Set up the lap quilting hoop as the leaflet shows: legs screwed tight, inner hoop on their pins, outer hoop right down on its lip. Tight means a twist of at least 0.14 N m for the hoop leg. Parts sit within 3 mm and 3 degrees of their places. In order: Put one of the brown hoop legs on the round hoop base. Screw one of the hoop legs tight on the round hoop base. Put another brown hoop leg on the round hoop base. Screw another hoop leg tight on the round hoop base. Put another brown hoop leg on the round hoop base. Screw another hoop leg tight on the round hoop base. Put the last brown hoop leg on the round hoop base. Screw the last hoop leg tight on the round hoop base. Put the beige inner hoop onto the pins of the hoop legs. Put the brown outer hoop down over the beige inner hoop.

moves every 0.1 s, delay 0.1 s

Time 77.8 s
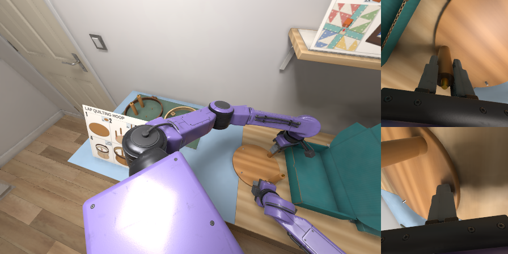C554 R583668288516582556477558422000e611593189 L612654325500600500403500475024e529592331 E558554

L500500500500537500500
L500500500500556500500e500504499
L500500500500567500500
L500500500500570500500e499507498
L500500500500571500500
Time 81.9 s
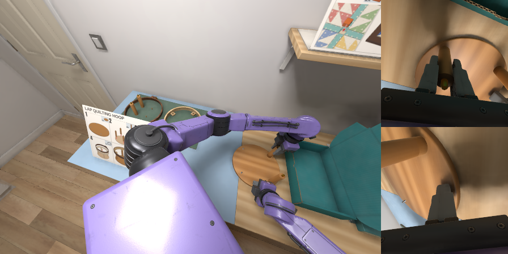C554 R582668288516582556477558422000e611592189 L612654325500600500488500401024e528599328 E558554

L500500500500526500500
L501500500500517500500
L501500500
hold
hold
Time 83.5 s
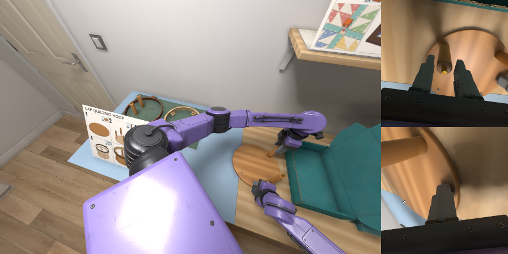C554 R583668288516582556477558422000e611593189 L611645325501600500470500405036e528597330 E558554

L460461518502483492500e455497545
L447469523502482490500e441500549
L440475525503482490500e433500546
L438479526503482490500e429497540
L437481527503482490500e428494533
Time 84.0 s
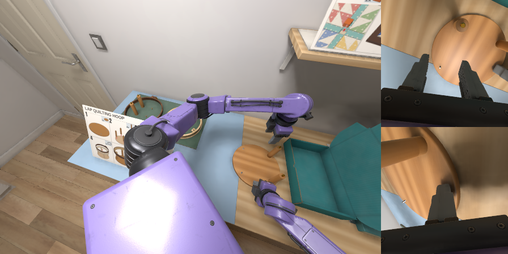C554 R583668288516582556477558422000e611592189 L594630333514599506494506400052e510595346 E558554

L437483529503482491500e428490526
L437485530503481492500e426487520
L437487532504481493500
L437488533504481494500e423472509
L437490535504481495500
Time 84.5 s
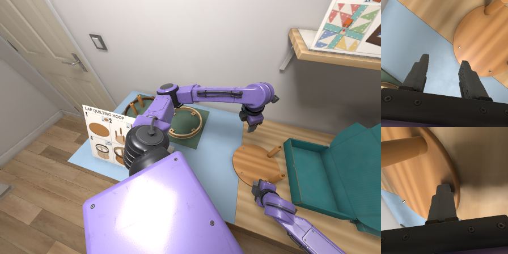C554 R583668288516582556477558422000e611593189 L565623346525595517524511404052e472589357 E558554

L437492536503481496500
L437494537503481497500
L437495538503481497500
L437496538503481498500
L436497536502481499500
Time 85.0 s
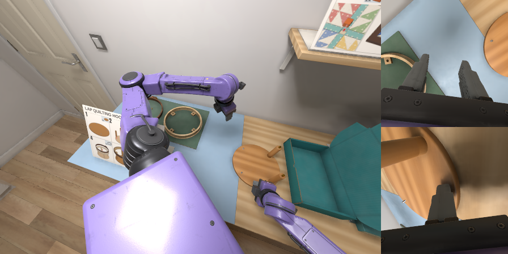C554 R583668288516582556477558422000e611592189 L541620359524593528547514413052e448577354 E558554

L435498534502481499500e445463462
L434499532501481500500e449464458
L433499530501481500500
L432500528500481501500
L431500525499481501500
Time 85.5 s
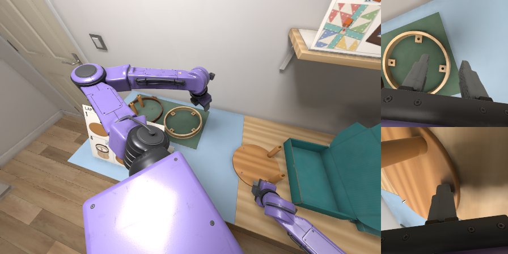C554 R583668288516582556477558422000e611592189 L511619373516592536571515431052e421560334 E558554

L430502522498481501500
L429502520498481501500
L429503518497481502500
L429504516497481502500e483489460
L429505515496481502500e487489464
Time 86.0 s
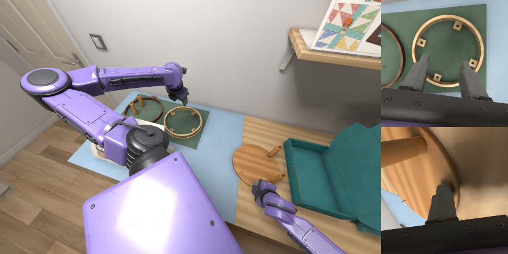C554 R583668288516582556477558422000e611592189 L484620380506593536585514450052e412555318 E558554

L429507515495481501500
L430509516493481500500
L430511517493482500500
L431512517492482499500
L432514517491482499500
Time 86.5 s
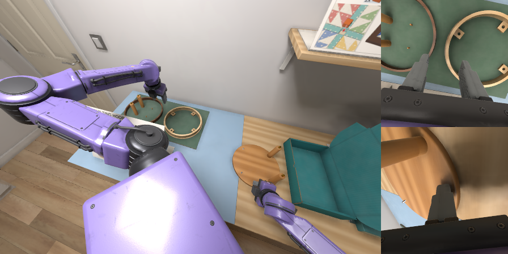C554 R583668288516582556477558422000e611593189 L455623386498596529596510473052e407553305 E558554

L433515518491482498500
L434517519491482497500
L435518519490482497500
L436518519490482497500
L439518519490483497500
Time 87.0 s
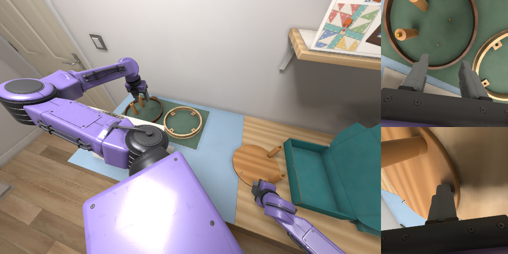C554 R583668288516582556477558422000e611593189 L427630394496599514600504498052e407555306 E558554

L444518518490484496500
L453516516492486497500
L465512512494490498500
L478507508496493499500
L489503504
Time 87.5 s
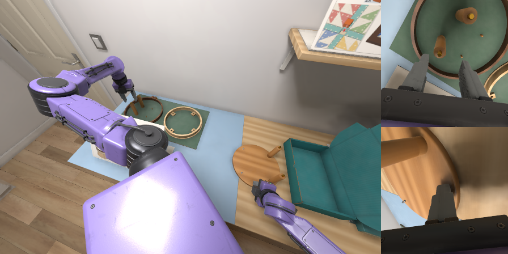C554 R583668288516582555477558422000e611593189 L406637399500600501598500518052e410560317 E558554

hold
hold
hold
hold
L501506501
L501513501
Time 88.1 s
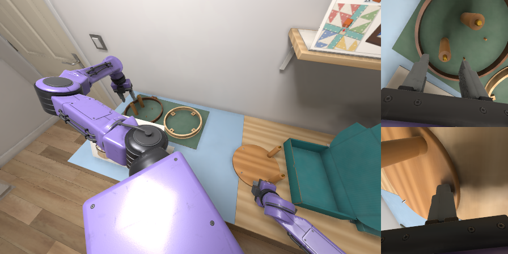C554 R583668288516582556477558422000e611593189 L404637400500600500598500520052e411561319 E558554

L501523501
L501531501500500501500
L502534501
L501532501501500501500
L501526500
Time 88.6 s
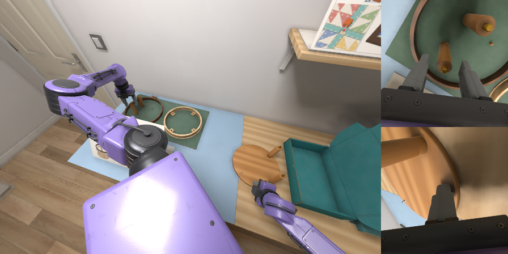C554 R583668288516582556477558422000e611593189 L404648401500600500598500520052e411565321 E558554

L501520500
L501512500
hold
hold
L500500500500500500460
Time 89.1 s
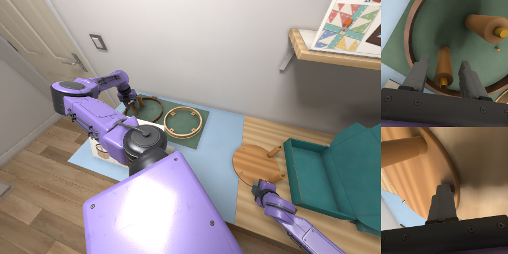C554 R583668288516582556477558422000e611593189 L404655401499600501598500520052e412567323 E558554

L500500500500500500460
L500500500500500500469
hold
L501499500
L501492500500498500500
L502483500500496500500
L506472498502492500500
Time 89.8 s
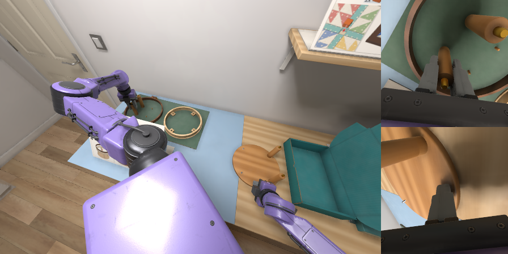C554 R583668288516582556477558422000e611593189 L404654401500600501598500520024e412567323 E558554

L512467495505488500500
L522472488509485501500
L532483483513484502500
L540491480516484502500e491475464
L544495479518484501500
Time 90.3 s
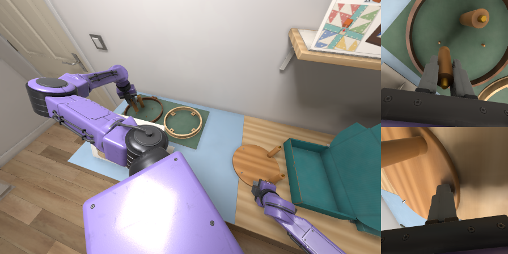C554 R583668289516582556477558422000e611593189 L412644397496599512592499539024e409556312 E558554

L546496478519483500500
L549497478518483499500
L554497479517483497500
L558497481515482495500e503487494
L562497484513481492500
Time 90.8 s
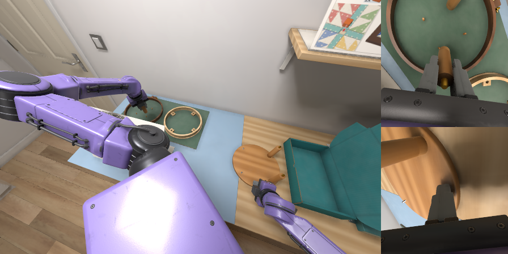C554 R583668289516581556477558422000e611593189 L431642389490593535580487558024e409547303 E558554

L564497486512480490500
L566498490509481487500
L568498493507481485500
L568498495505482483500
L568498496503483482500
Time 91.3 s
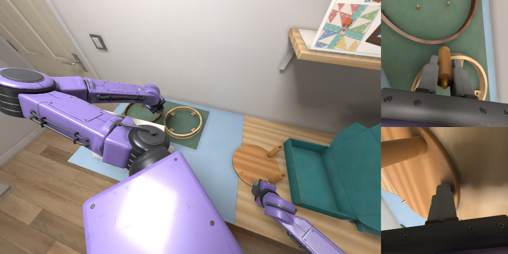C554 R583668288516582556477558422000e611593189 L455641384492589546561468572024e409549308 E558554

L568498493502484481500
L569497490500484480500
L570497485498484481500
L570497482496485481500
L569498477495486482500
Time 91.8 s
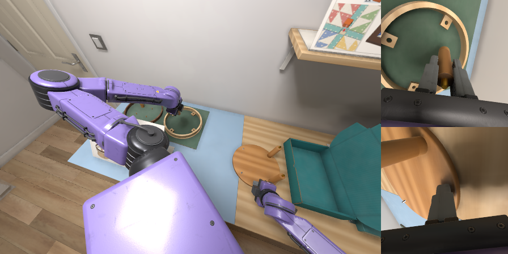C554 R583668288516582556477558422000e611593189 L483640381504588548532454583024e413558321 E558554

L568498474494486483500
L567498470493487484500
L566498468492487484500
L564498465491488485500
L563498463490488485500
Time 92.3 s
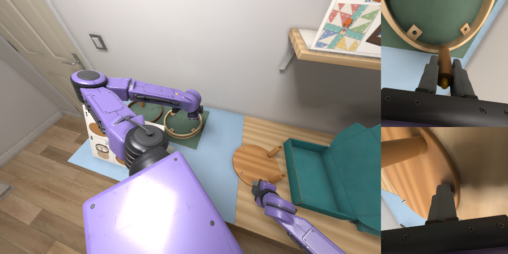C554 R583668288516582556477558422000e611593189 L514639370518589542500457590024e426569340 E558554

L561498461489488486500
L560498459489488487500
L557498456488487489500
L555498453488486491500
L551498449487485494500e560523521
